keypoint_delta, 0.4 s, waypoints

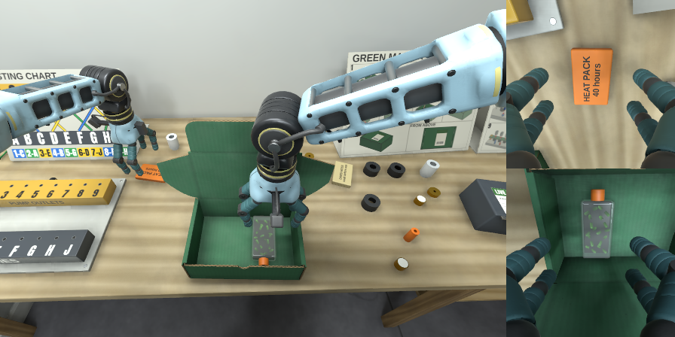R 36 424 255, 0 100 0, -100 0 2, 74, tips 19 -45 131, 19 45 131, -19 45 131, -19 -45 131. L -307 487 471, 1 100 0, 16 0 99, 79, tips 19 48 131, 19 -47 131, -19 -48 131, -19 47 131. Base. Head 0 48. Camera 559, 0 75 66, 100 0 0

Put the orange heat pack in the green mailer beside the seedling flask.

R651488466504500489496500508t500499500i500501500m500501500r500499500 L501500500501499504499499495t500500500i500500500m500500500r500500500 E500499
